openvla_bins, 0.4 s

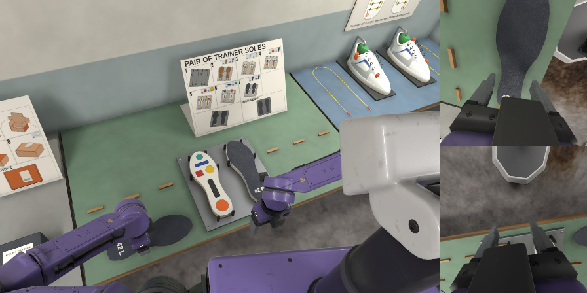R 135 233 942, -5 60 79, -92 28 -28, 68. L -238 276 942, -11 49 87, 39 82 -42, 76. Base. Camera 968, 5 -61 -79

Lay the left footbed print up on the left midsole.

128 128 128 128 128 128 185 126 135 140 128 128 128 205 128 128 128
